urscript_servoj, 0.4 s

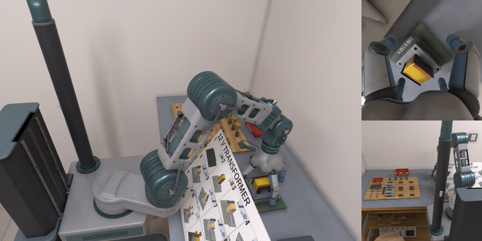R joints 22 -37 22 107 6 52 7, 578 6 58, 0 -7 -100, 100 5 0, 150, tips 0 -84 158, 86 0 158, 0 85 158, -85 0 158. Torso joints 578. Base. Camera 186 -508 764, 13 79 -60, 99 -15 2
servoj([0.3922, -0.6495, 0.3760, 1.8725, 0.1095, 0.9073, 0.1220])
rq_move(17)
set_thumb([0.000, -0.084, 0.158])
set_index([0.086, 0.000, 0.158])
set_middle([0.000, 0.085, 0.158])
set_ring([-0.085, 0.000, 0.158])
set_torso([0.578])
set_base([0.000, 0.000, 0.0000])

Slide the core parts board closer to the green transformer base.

servoj([0.3791, -0.6458, 0.3187, 1.8460, 0.1231, 0.9912, 0.1148])
rq_move(64)
set_thumb([0.000, -0.068, 0.158])
set_index([0.068, 0.000, 0.158])
set_middle([0.000, 0.069, 0.157])
set_ring([-0.069, 0.000, 0.158])
set_base([0.000, 0.000, 0.0003])
